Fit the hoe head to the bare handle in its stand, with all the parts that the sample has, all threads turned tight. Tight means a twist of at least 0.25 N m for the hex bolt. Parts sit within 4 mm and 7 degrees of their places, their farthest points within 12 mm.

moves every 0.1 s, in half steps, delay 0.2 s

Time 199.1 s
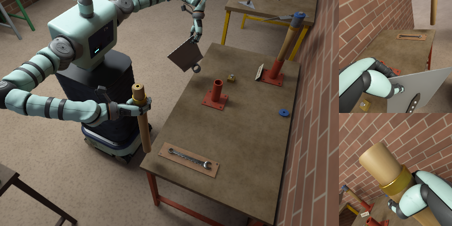C551 R473655386557516580580510441000t511533600i519548601m504540602e357633375 L523679511459591498456482588000t513465604i517457604m505456604e492649594

B538449493
B535452493
B532456493
B529461494
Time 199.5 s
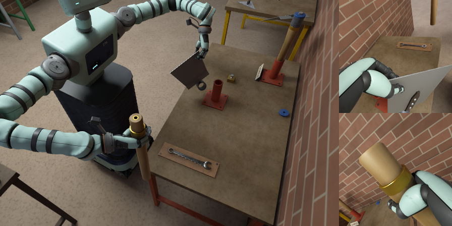C551 R474656350559516579579510439000t511533600i519548601m504540602e358633339 L527679474459591499458482589000t513465604i517457604m505456604e500649555

B526466495
B522472496
B517478497
B511485498
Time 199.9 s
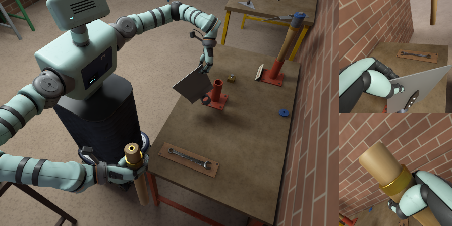C551 R474655328561516578577510438000t511533600i519548601m504540602e358633321 L529679450459591500459482590000t513465604i517457604m505455605e503649534

B506492499
hold
hold
hold
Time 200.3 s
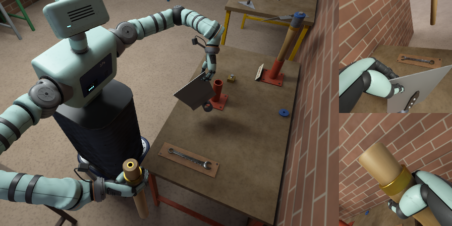C551 R474655320561516577577509437000t511533600i519548601m504540602e357633315 L530679442459591500460482590000t513465604i517457604m505455605e504649528

Lt508464476m499513493
hold
hold
hold
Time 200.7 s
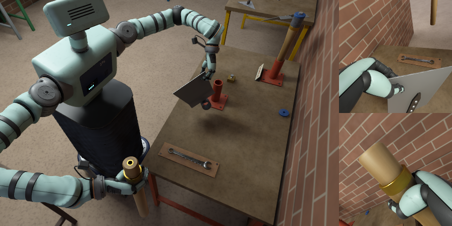C551 R474655321561516577577509437000t511533600i519548601m504540602e358633315 L530679443459591500460482590000t513465604i517457604m505456604e504649528

hold
R495496503500498498500 L495496507
R495496503 L493500513500498500500
L493502517500496500500
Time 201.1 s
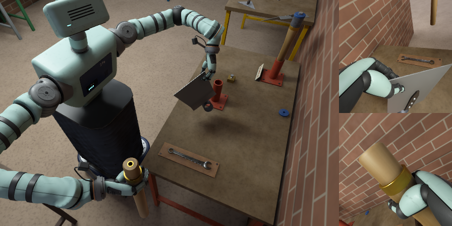C551 R474655321561516578577509437000t511533600i519548601m504540602e358634315 L530679443459591500460482590000t514465604i517457604m506456605e504649528

L490504520500496500500
L490506520500496500500
L492506521i498522486m498513492
L492506521500496500500
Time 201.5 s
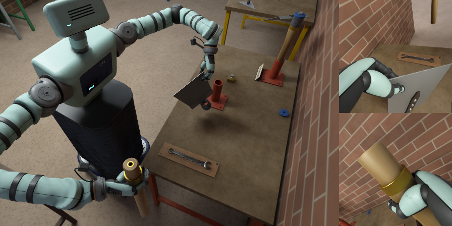C551 R474655321561515578578509438000t511533600i519548601m504540602e358634315 L529682446459591499458482589000t514465604i517457604m506456604e502648531

L490506520
L490506520500496500500
L492508521500496500500m499512493
L492510519
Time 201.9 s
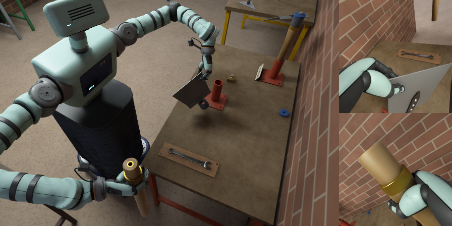C551 R474655321561515578578509438000t511533600i519548601m504540602e358634315 L527686451459591498455482588000t514465604i518457604m505456604e498647537

Rt505526487m500492495 L493512515500498500500
L494512509
L495514505
Rm500494497 L490510500503500496500
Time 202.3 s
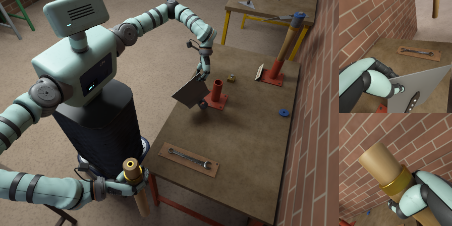C551 R474655321561515578578509438000t511533600i519548601m504540601e358634315 L526691454459591497453482587000t514465604i518457604m506456604e495646539

L487504495503500493500
L485502495503500494500
Rm501495498 L487500495503500494500
L494498499
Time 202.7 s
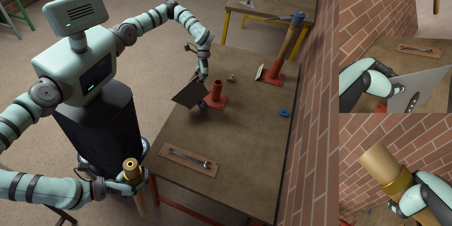C551 R474655321561515578578509438000t511533600i518548601m503540601e358634315 L524694453462593498453482586000t514465604i518457604m506456604e495647539

hold
Rm500492496
hold
L497494504
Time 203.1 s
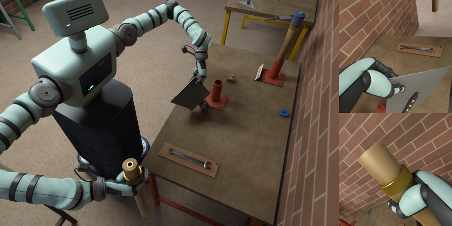C551 R474655321561515578578509438000t512533600i519548601m505540601e358634315 L523695452464593499452483586000t514465604i518457604m506456604e495647539

Rm500494497 L492496500502500498500i498521487m499513492
L487498495505500495500
Rm501496499 L482500488506500491500m499512493
Rm502498500 L483502482508500489500m501510495
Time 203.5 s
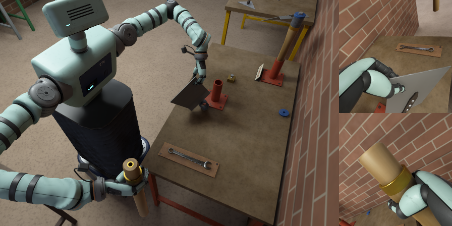C551 R474655321561515578578509438000t512533600i518548601m503540601e358634315 L523695452465594500452482586000t514465604i518457604m505456604e495647539

L489500475510500492500
Rm501493496 L496500469511500494500
Rm500491494 L505502466511502496500
L510502469508502500500
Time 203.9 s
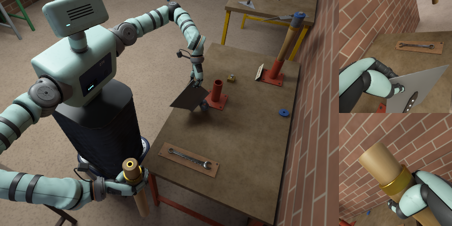C551 R474655321561515578578509438000t512533600i519548601m504542603e358634315 L520697447472596507451479585000t514465604i517457604m503456604e500650533

Rm500493497 L514504470508502502500
Rm500492496 L514506472508502500500
Rm499491495 L514506472508500500500
L514508472506500501500
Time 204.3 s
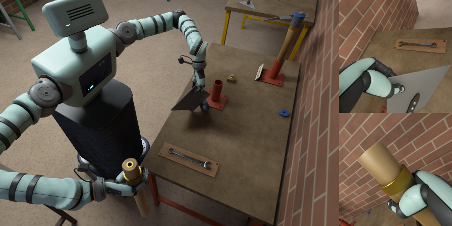C551 R474655321561515578578509438000t512533600i519548601m506540601e358634315 L523698439472595515452473584000t514464604i517456604m503456604e506655523

Rm500495498 L510510471506502501500
L505510473t505465477i498523486m502509495
Rm501496499 L501508472502500498500
Rt504526487m501497499 L500508469504500499500m501512493
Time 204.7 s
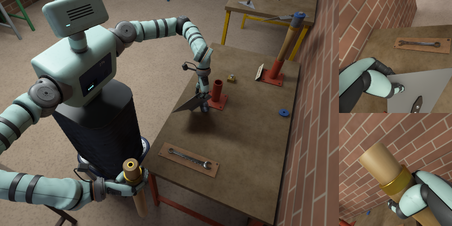C551 R474655321561515578578509438000t512533600i518548601m503539601e358634315 L526701432472594520454468583000t513464604i517456605m502455605e510658514

L500508469m499514491
Rm500492496 L500510469502500500500
Rm501493496 L499510471504500501500
L499510471504502499500m500512493
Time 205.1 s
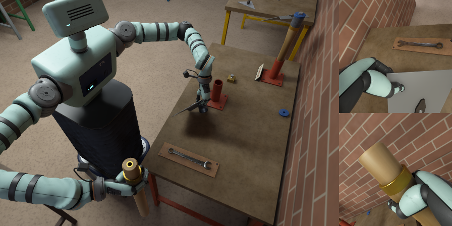C551 R474655321561515578578509438000t511533600i519548601m503541602e358634315 L527704425472593523454466582000t514464604i518455605m505456604e513661506

Rm499490494 L498512471504502499500
L495512473504500501500
L495512473504500501500i497525485m502509495
Rm500493497 L493514472504502499500
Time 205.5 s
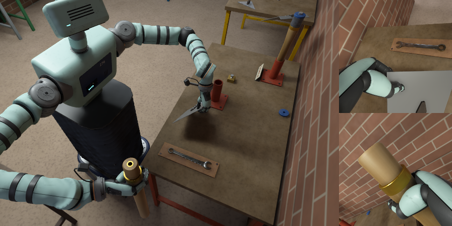C551 R474655321561515578578509438000t511533600i519548601m505540601e358634315 L527708418471592527455462580000t514463604i518455605m502457604e514663497

L493516474504502499500
Rm500495498 L494518476506500501500
Rm501497499 L494520476506500501500t503467478m501509495
L494520476504502499500
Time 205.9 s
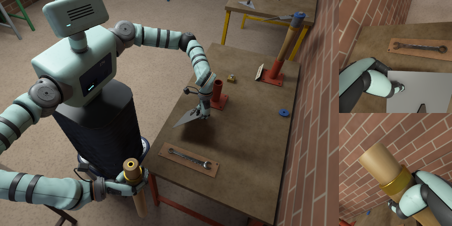C551 R474655321561515578578509438000t511533600i518548601m503539601e358634315 L526712412471590532455457579000t515463604i518454605m503457604e514665489

L494520478504502499500
Rm501494497 L494522480504502499500t503466478m503507497
L496524481502502498500
L496524481502502500500
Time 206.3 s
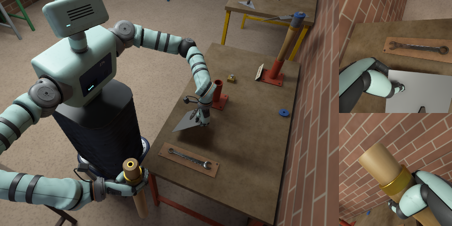C551 R474655321561515578578509438000t511533600i519548601m503541602e358634315 L525718407470587539457452576000t515464604i518454605m502458604e513667480

L495524483502502500500t501466478m500509495
L497524483502502498500
L499524484504502499500
L503522486504502499500
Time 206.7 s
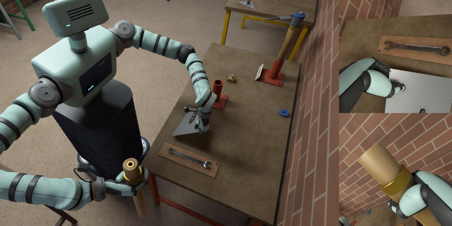C551 R474655321561515578578509438000t511533600i519548601m503541602e358634315 L524725402470584544458447573000t516464604i518455605m504459604e511670472

L507518487503502496500m500506496
L506518491501502496500
L505516495500502498500t500464477i497524486m501505497
L505514497t499464477m502503498
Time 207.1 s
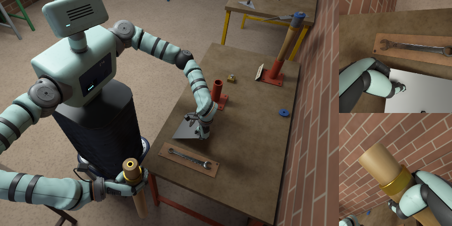C551 R474655321561515578578509438000t511533600i519548601m503541602e358634315 L525729399470581550459442570000t516465604i518455605m503460603e509671465

L504508501496502497500
Lm500505497
hold
hold
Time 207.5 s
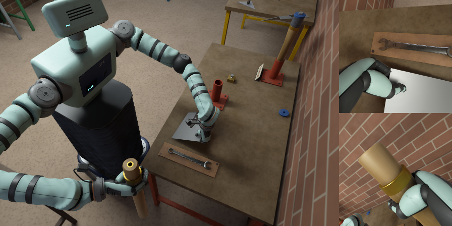C551 R474655321561514578578509438000t511533600i519548601m503541602e358634315 L526732398469579553460438568000t517466604i518456604m504459603e507672460

L499504506t498479491i499512495m501503499
L499504506494500497500t501500500i500501500m501500500
L499500506496498497500t500501500i500499500m501499500
L499496506498496500500t500501500i499499500m500498500
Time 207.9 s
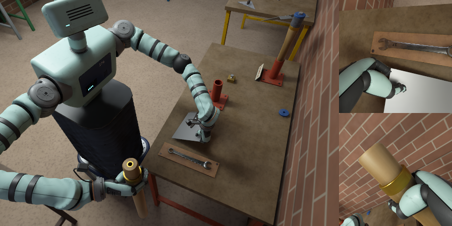C551 R474655321561514578578509438000t511533600i519548601m503541602e358634315 L526732398469579553460438568000t517467605i519455604m503460604e507672460

L499492506500496500500t499500499i499499499m500497499
L499492504502496500500t499501499i500498499m500497499
L500498500502494502500t497509499i500491500m500489501
L501506496502496502500t497511500i500485500m500484501
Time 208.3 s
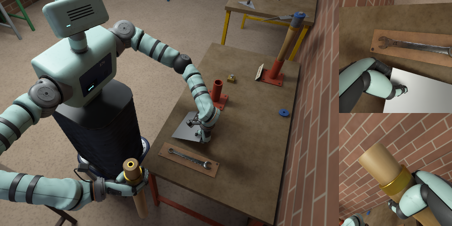C551 R474655321561515578578509438000t511533600i519548601m503541602e358634315 L526732398467578553458437565002t517469605i518452605m504456603e507671459

L503512496t497509500i499485500m500483501
L503514496i499490500m500492501
L505514497m500499501
L505514497t499501500
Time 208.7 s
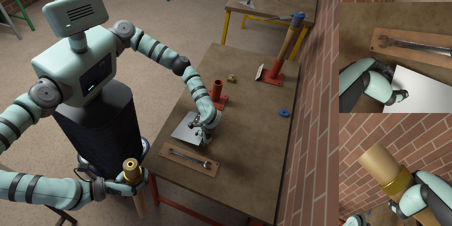C551 R474655321561515578578509438000t511533600i519548601m503541602e358634315 L527735397464576554457435563030t514479604i518435605m504439605e505673455

L502514498i500503500m500503500
L502514498i500504500m500504499
L502514498i500505500m500504499
L500514500i500506500m500504499
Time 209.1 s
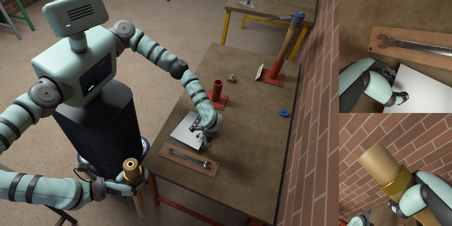C551 R474655321561515578578509438000t511533600i519548601m503541602e358634315 L528739395464576554457436563032t513480604i517432605m504439606e502674451

L500514502i500505500m500501500
L500512502i501505500
L500510502m500499500
L500508502
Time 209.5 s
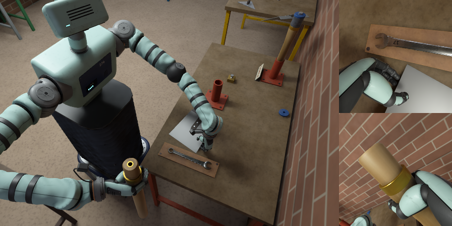C551 R474655321561515578578509438000t511533600i519548601m503541602e358634315 L529743394464577553457436564027t513480604i517439605m504442605e499675447

Rm501493496 L500504502
L497502504
hold
hold
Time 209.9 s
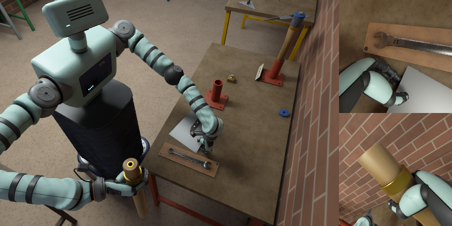C551 R474655321561515578578509438000t511533600i519548601m503540601e358634315 L530746394464577553457436564026t513480604i518441605m504443605e497675444

Lm500497501
Lm500496501
R499494506 L495494505
R507486518 L497478504498500500500
R514478533498496502500 L500458502494500497500m500495501
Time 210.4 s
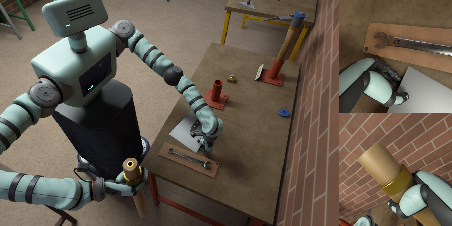C551 R474655321561515578578509438000t511533600i519548601m504540601e358634315 L530746394465577553457436564025t513480604i518441605m504443604e497675444

R523472549498492500500 L499440506489498494500m500499500
R529464561498492500500 L496428511484498489500m500501500
R530460565500492502500 L495424517480500488500m500502500
R530462565500490502500 L495426526480500488500
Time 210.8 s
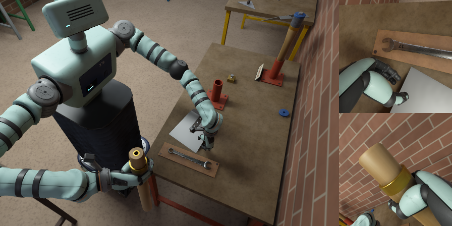C551 R480650330557514581581509441000t511533600i519548601m504540601e363632314 L530735394469583547453444568027t513480604i518441605m504440605e506673457

R530464563498490500500 L495436538482498488500
R532464563498492500500 L497444548482498490500
R532466563498490500500e552466504 L499450559483500491500
R532468565500490500500e554466506 L498458565485500491500
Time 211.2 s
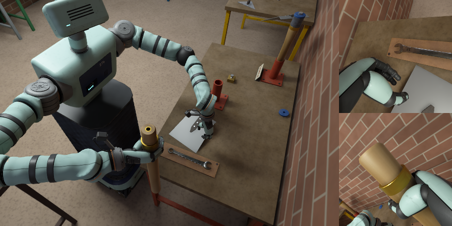C551 R486644342552514584584509447000t511533600i519548601m504540601e369628314 L529723399477591535448458574026t513480604i518441605m504441605e511670472

R534468568500492500500e556472507 L499462567487500493500
R536472568498492500500e557472509 L501464567487500493500
R534474566498490500500e561476512 L501464565487500491500
R534476566500490500500e560478514 L500466565487500491500
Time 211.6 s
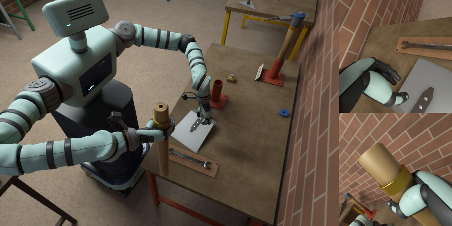C551 R495637359545513588588509454000t511533600i519548601m504540601e383620316 L530713414484596523445472579026t513480604i518441605m504441605e513665497

R534478568500490500500e562480516 L500464565487500491500
R534480568498490500500e562488516 L499464567487500491500
R534484568498490500500 L499466567487498493500
R534484568500490500500 L500464565487498493500
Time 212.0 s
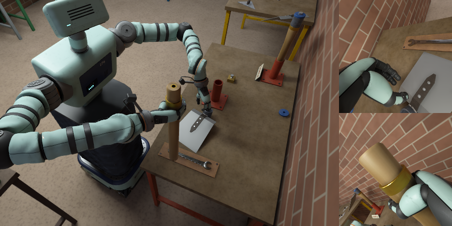C551 R503634373537513592592509462000t511533600i519548601m504540601e396617319 L530706429492599513444485581026t513480604i518441605m504441605e509660516

R534486568500492500500 L498464565487500491500
R534490566500492500500 L500466565487500491500
R534492566500490500500 L498468563487500491500
R534492566500490500500m501494498 L497468556489500492500
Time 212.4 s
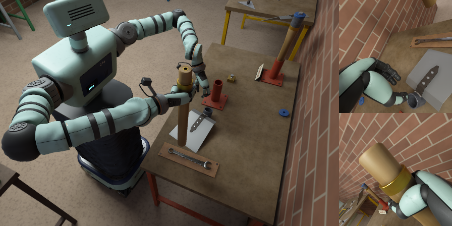C551 R510632387531513594594510468000t511533600i519548601m504540601e406616322 L530700441498600504443495582026t513480604i518441605m504441605e503654529

R534494566500490498500 L498474542491500494500
R534494566500492498500m500493497 L499482528494500497500
R534494564500492500500m499490494 L497490514
R534492564500490500500 L497494504498500500500
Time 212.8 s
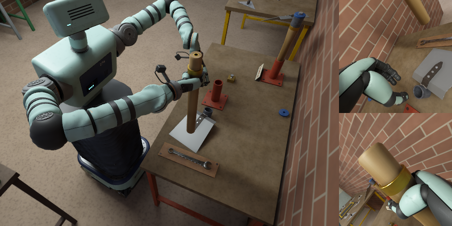C551 R519631404522512597597509477000t511533600i519548601m506541602e423617332 L530694452503600496443505582026t513480604i518441605m504441605e491638542

R534492566500490498500
R532492565498492498500m500495498
R529490559500492500500i499490497m501496499
R525492552500494500500
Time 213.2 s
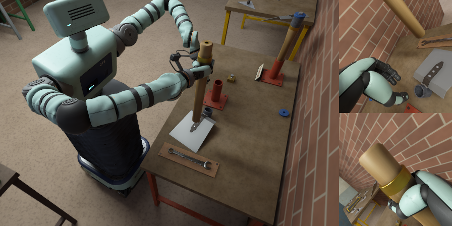C551 R527631419514511598598509485000t511533600i518548601m503539601e434616344 L531694453503600495443506582026t513480604i518441605m504441605e491637542

R517494538500496500500e529504540
R510492522500496500500m500492496e521508527
R502494509e511506514
Re502498509
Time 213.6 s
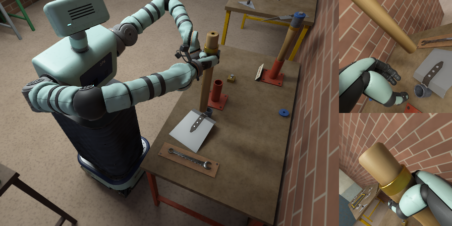C551 R532630429509510599599509490000t511533600i519549601m505541602e440616352 L531694453503600495443506582026t513480604i518441605m504441605e491637542

R496494499498502500500
hold
hold
R494496499
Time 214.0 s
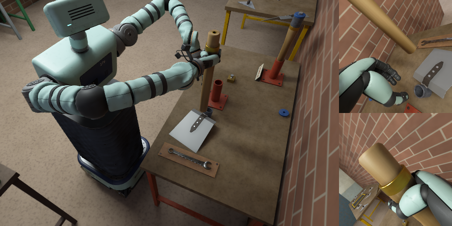C551 R533630429510510599599509489000t511533600i519549601m504540602e441616353 L531694453503600495443506582026t513480604i518441605m504441605e491637542

R494496499498500500500
hold
L494496501
hold
hold
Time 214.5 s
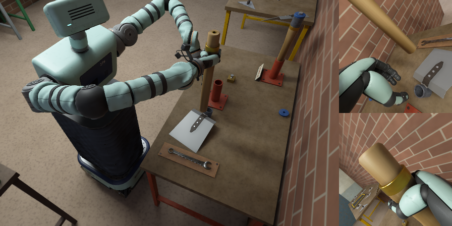C551 R533630429510511599599509489000t511533600i519549601m504540602e441616353 L530694453503600495443506582026t513480604i518441605m504441605e490637542

hold
B500504501
B501514505
B502529510
B502542515
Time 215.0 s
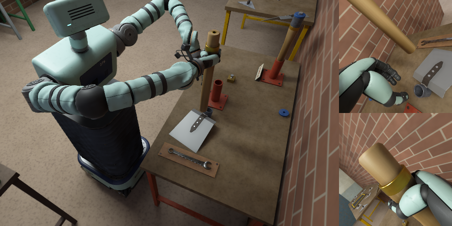C551 R533630429510510599599509489000t511533600i519549601m504540602e441616354 L530694453503600495443506582026t513480604i518441605m504441605e491637543

R507500518496500501500 B502551518
B502555519
L496496501500500500500 B502555519
B502549517
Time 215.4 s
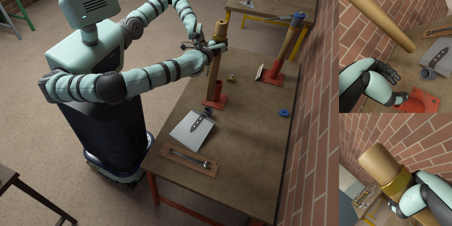C551 R543631449505511599599509494000t511533600i519549601m504540602e455615371 L540694473504600496439506579026t513480604i518441605m504441605e496637562

B502539514
R490492488 B502526509
B501512504
hold
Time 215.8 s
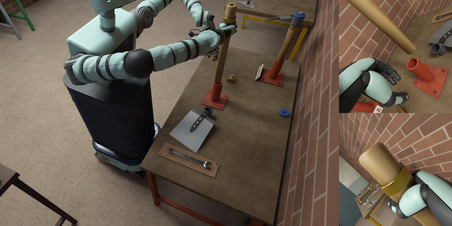C551 R556631479500512599600510499000t511533600i519549601m504540602e472616394 L551694502503600495435506576026t513480604i518441605m504441605e503637588

hold
hold
hold
hold
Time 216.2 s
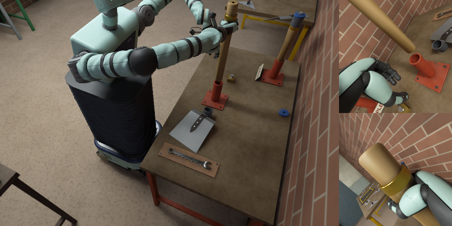C551 R556630479500511599600509499000t511533600i519549601m504540602e472615394 L551694503504600496435505576026t513480604i518441605m504441605e503637588

hold
hold
L494494497
hold
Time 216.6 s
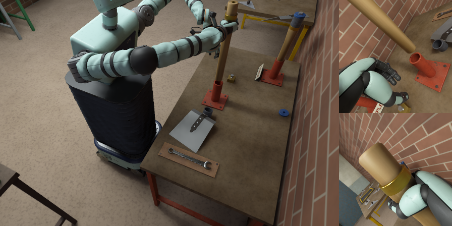C551 R557630480499511599600509499000t511533600i519549601m504540602e473615395 L552694504503600496435506575026t513480604i518441605m504441605e503637588

hold
R497502504
R499510506500500498500
R499514506
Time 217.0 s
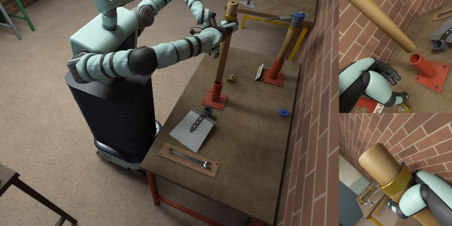C551 R556630480500511599600509499000t511533600i519549601m504540602e473616395 L552694503504600496435506576026t513480604i518441605m504441605e503637588

R499516506
R497514506500500500500
R495512503
R496510501500500500500
